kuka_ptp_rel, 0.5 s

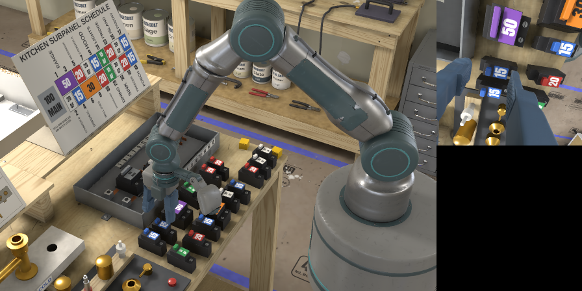R joints -23 42 109 0 28 -65, 511 200 952, 0 0 -100, -100 4 0, 57. Torso joints 312. Base. Camera -150 1102 2065, 39 -68 -62, -87 -49 0

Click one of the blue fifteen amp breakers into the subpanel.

PTP_REL {A1 0.40, A2 3.91, A3 -0.52, A4 -0.07, A5 -3.31, A6 -3.34}
